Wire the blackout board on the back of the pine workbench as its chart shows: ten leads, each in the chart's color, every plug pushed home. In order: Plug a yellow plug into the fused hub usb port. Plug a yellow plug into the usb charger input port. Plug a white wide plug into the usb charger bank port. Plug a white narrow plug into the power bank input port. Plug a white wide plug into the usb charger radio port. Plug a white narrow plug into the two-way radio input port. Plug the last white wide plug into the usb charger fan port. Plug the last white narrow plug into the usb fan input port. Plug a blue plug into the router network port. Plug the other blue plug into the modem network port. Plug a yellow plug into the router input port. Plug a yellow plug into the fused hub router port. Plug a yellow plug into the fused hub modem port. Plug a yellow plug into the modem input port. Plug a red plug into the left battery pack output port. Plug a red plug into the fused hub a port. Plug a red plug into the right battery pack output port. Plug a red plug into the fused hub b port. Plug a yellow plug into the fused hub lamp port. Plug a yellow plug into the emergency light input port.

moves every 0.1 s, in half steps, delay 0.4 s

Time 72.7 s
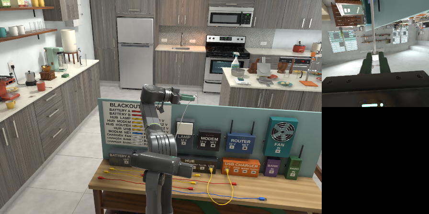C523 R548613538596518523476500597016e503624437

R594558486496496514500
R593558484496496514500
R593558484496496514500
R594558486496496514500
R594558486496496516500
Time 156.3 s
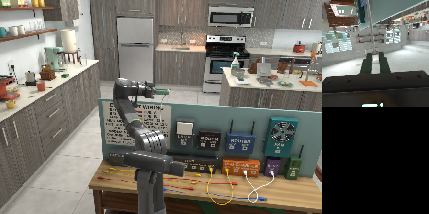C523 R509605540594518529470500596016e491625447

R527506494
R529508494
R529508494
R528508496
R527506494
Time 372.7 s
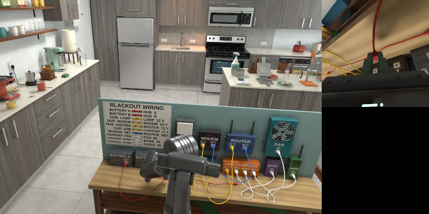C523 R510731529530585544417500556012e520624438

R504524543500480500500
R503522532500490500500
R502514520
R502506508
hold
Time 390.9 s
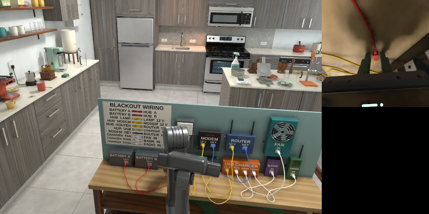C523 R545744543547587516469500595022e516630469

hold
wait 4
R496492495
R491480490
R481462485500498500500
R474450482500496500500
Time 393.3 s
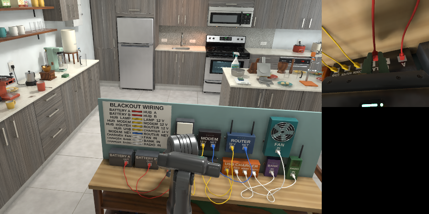C523 R526730541513587548404500527012e521624441

R502514516
R500504508
hold
hold
hold
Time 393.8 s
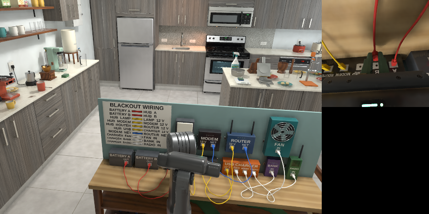C523 R525735546506587550401500511012e520624447

R504500515498500501500
R507500531496500501500
R506502536496500501500
R504500528
R504498522
R503498518
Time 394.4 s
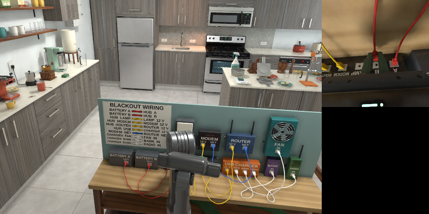C523 R525736550505587549401500511012e519625452

R502500516
R502500516
R503502518500500500500
R503502518
R503502518
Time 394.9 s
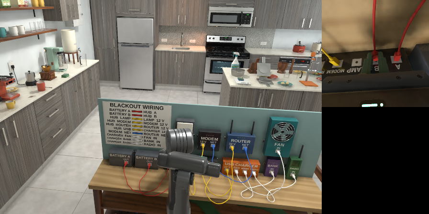C523 R526736556505588548401500511012e519626457

hold
hold
R502502506
R501500502502500499513
hold
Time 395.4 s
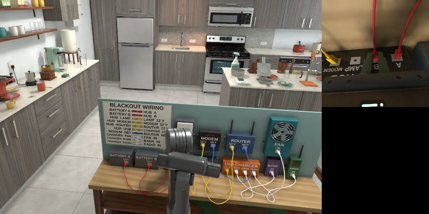C523 R526736558505588547401500511012e519627459

hold
hold
hold
R502500499
hold
hold
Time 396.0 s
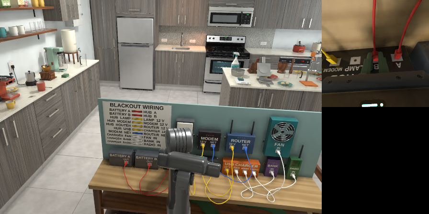C523 R526736558505588548401500511020e519627459

hold
R500490494
R498476486
R497458476500502500500
R497442468500508500500
R496430464500520500500
R496426462500530500500
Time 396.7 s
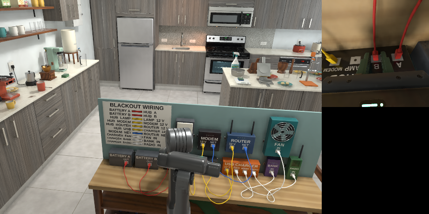C523 R526735558505588548401500511025e519626456

R496424462500540500500
R497424461502548499500
R497424461502550499500
R497424459500550500500
R497426459500552500500
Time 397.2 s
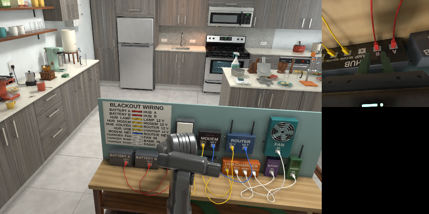C523 R525720550512588547403500524025e521624442

R495426460500552500500
R496428462499548498500
R494436464499542498500
R497454474500532500500
R498470484500520500500
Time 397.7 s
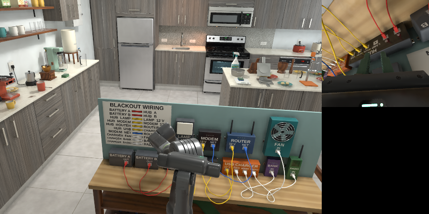C523 R524697538533587536427499568025e524624430

R500486492498510499500
hold
hold
hold
hold
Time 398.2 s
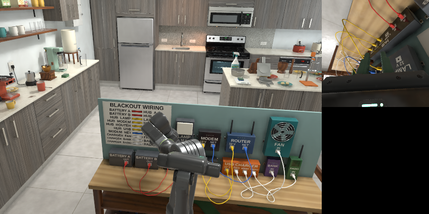C523 R523685531543587526450499586025e525624429

hold
hold
R501502502
hold
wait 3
B500503500
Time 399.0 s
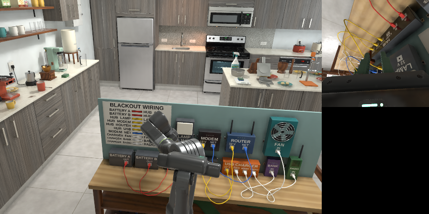C523 R523684531544587524451500587025e524624430

B500509500
B500517500
B500523500
B499529500
B499535500
B499541500
B500547500
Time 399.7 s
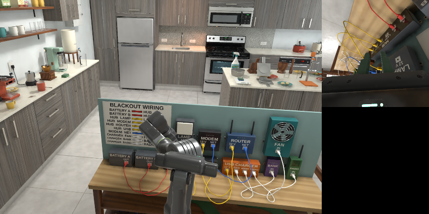C523 R519684532544587524451500587025e518624431

B500552500
B499556500
B499560500
B499564500
B499567500
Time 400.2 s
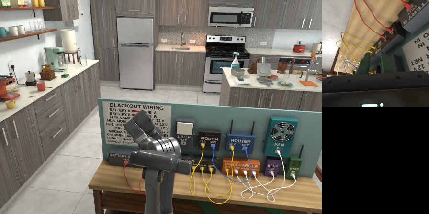C523 R498684534544587524451500587025e495624433

B499570500
B499572500
B499573500
B499573500
B499574500
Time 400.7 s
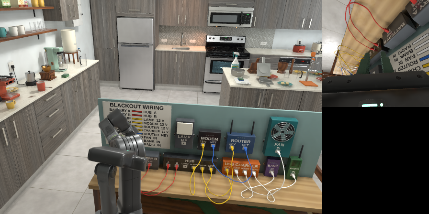C523 R467684537544587524451500587025e468624436

B499574500
B499573500
B500570500
B500568500
B499565500
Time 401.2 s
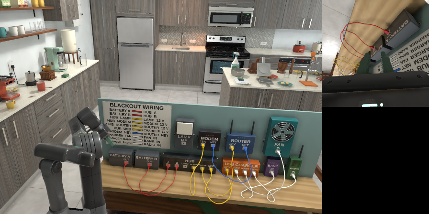C523 R424684541544587524451500587025e421624440

B499562500
B499558500
B499554500
B499549500
B500543500
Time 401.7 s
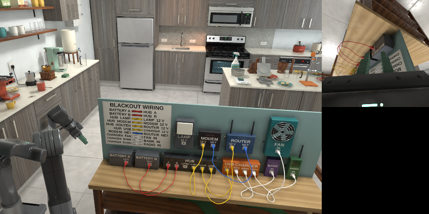C523 R388684545544587524451500587025e385624444

B500537500
B500532500
B499526500
B499519500
B500512500
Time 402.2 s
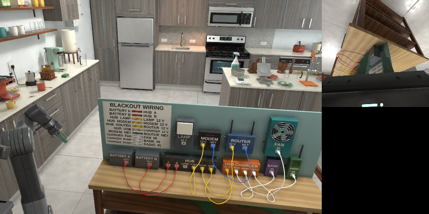C523 R363684547544587524451500587025e364624446

B501506500
B503504500
B509509500
B518517500
R497502503500500500500 B527526500
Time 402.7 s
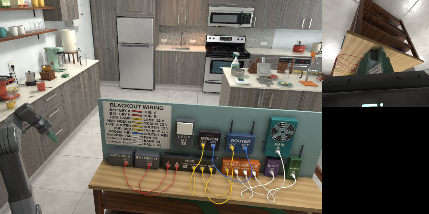C523 R350684548544587524451500587025e352624447

B533533500
B538538500
B543542500
B546545500
B548547501
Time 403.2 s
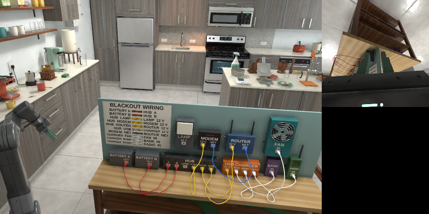C523 R345684555543587525451500587025e345624455

B547547501
B546545500
B543542500
B538538500
B532532500
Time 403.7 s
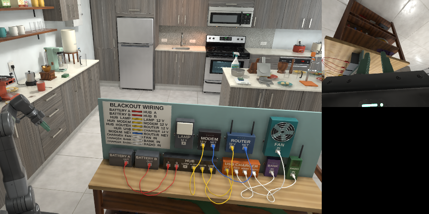C523 R322684584544587525451500587025e321624486

B525525500
R503498497 B518517500
B510509500
hold
hold
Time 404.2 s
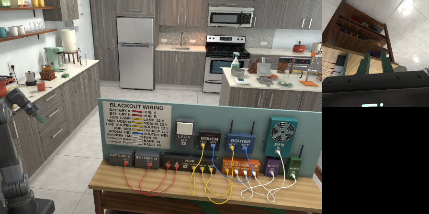C523 R305685605544587524451500587025e306624504

hold
hold
hold
B502500500
B508500500
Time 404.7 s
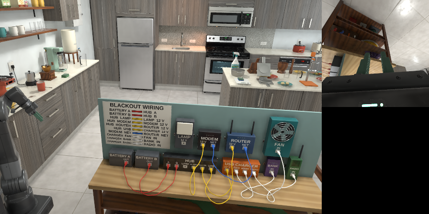C523 R301684611544587525451500587025e302624509

B517500500
B527500500
B536499500
B543499500
B550499500
B556499499
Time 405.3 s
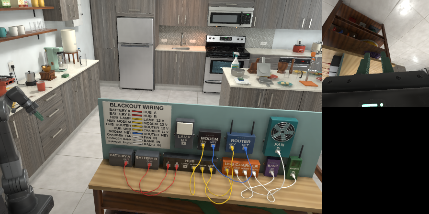C523 R301684613544587525451500587025e302624513

B561499499
B565499500
B569500500
B571499500
B571499500
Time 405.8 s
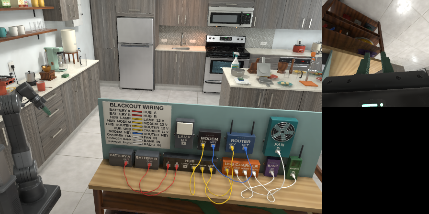C523 R305684641544587525451500587025e306624543

B569499500
B567499499
B564499499
B560499500
B555500500
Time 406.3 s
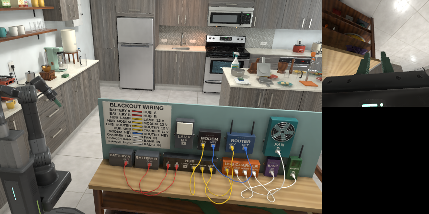C523 R310684678544587525451500587025e311624580

B549500500
B541499500
B532499500
B524500499
B515500499
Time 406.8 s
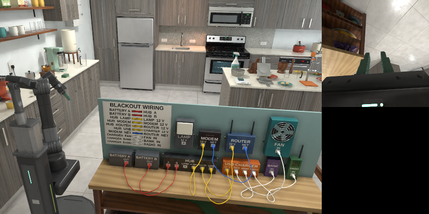C523 R314684710544587524451500587025e314624611

B507500500
B503502497
B506505492
B511509485
B516513479
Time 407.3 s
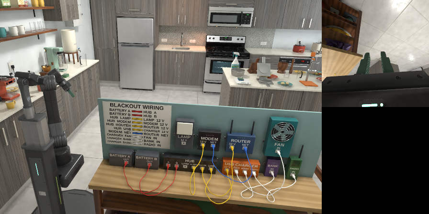C523 R315685724544587524451500587025e316624623

B520517472
B525521467
B529524461
B533526455
B537529450
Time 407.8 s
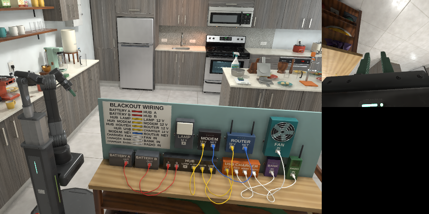C523 R317684729545587522456500590025e312624630

B541532446
B545535441
B548537437
B550539434
B553540431
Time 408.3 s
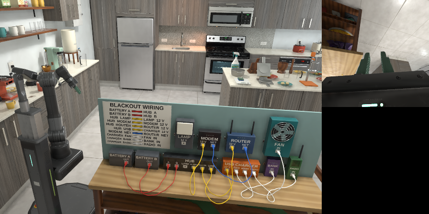C523 R325684746548587515471500596025e304624650

B555542428
B557543425
B558544423
B559544422
B560545422
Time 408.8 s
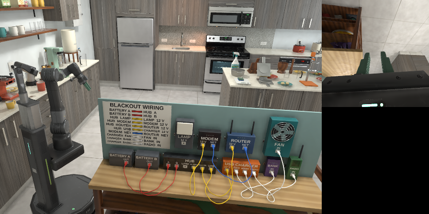C523 R342684769550587503495500600025e298624682

B560545422
B560545422
B559544423
B558543424
B556542426
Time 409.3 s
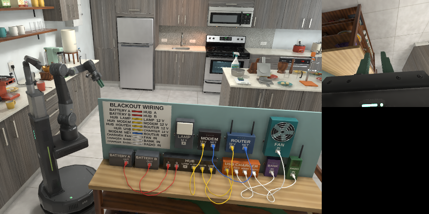C523 R366684788549587490521500598025e300624711

B554541429
B552540432
B550538435
B547536438
B543534442
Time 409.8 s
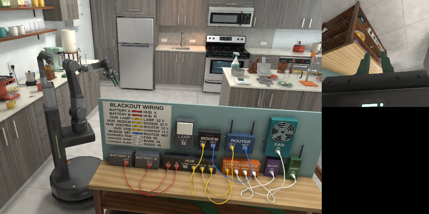C523 R399684801543587475550500587025e314624752

B539531447
B536528452
B532525458
B528522463
B523519469
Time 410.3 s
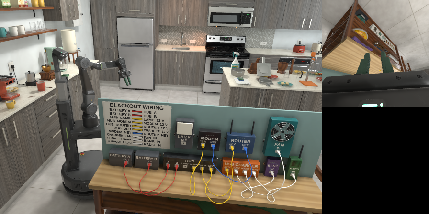C523 R424684805537587466567500574025e328624772

B518516475
B514512481
B510508487
B505504493
hold
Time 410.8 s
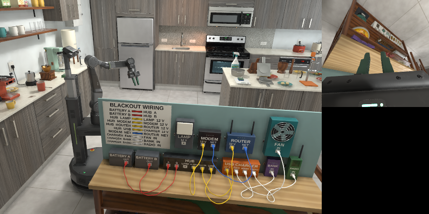C523 R443684803531587461578500562025e344624787

hold
hold
hold
B501501499
B504506492
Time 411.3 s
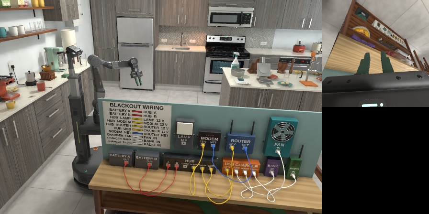C523 R447684802530587460580500560025e346624789

B510514481
B517523468
B523532456
B529539445
B534545437
